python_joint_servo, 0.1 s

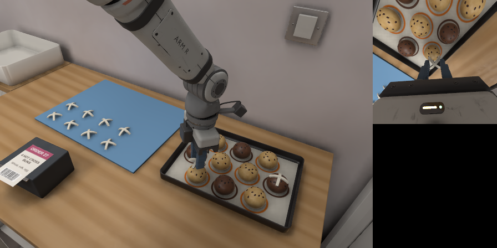R joints 19 40 99 0 41 23, 588 -179 87, 0 1 -100, -67 -74 0, 26. Torso joints 556. Base. Camera 182 -363 558, 68 37 -63, 50 -86 4
arm.servo_j([0.329, 0.705, 1.726, 0.007, 0.714, 0.402])
arm.gripper.move(0.026)
torso.move(0.556)
base.move(0.000, 0.000, 0.000)

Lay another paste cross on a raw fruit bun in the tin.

arm.servo_j([0.408, 0.754, 1.627, -0.006, 0.766, 0.333])
arm.gripper.move(0.024)
